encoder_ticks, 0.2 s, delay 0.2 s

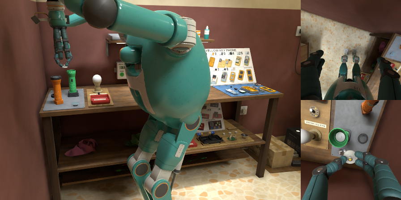R joints 78 118 -89 87 114 -67 -19, 320 -654 924, 1 -1 -100, 100 3 1, 19, tips 0 -18 145, 12 17 146, -12 18 147. L joints 113 39 -60 93 -78 106 -8, 440 11 1089, 0 0 -100, 0 -100 0, 126, tips 0 75 145, 12 -74 147, -12 -74 147. Torso joints 448. Base. Camera 592 979 1221, -46 -83 -32, -88 48 2
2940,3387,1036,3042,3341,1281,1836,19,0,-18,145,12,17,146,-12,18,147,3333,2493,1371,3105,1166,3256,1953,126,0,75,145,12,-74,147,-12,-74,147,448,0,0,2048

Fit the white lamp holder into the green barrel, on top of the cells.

2956,3466,1017,3206,3310,1314,1856,4,0,-12,144,12,13,146,-12,12,145,3335,2493,1371,3104,1166,3257,1953,126,0,75,145,12,-74,147,-12,-74,147,448,0,0,2048
